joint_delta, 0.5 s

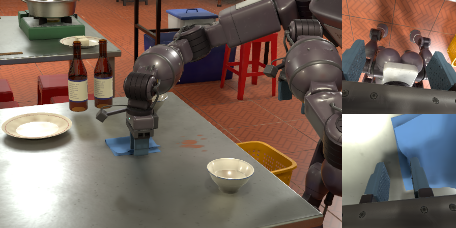R joints 103 47 -59 74 -113 86 -127, 841 -130 641, 0 -1 -100, -9 -100 1, 34. L joints 98 46 -51 144 78 -115 111, 490 64 801, 0 0 -100, 0 -100 0, 94. Torso joints 27. Camera 1310 1191 1273, -36 -86 -36, -93 38 3

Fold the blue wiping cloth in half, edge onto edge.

R501487495487495495501500 L500501500500500500500500
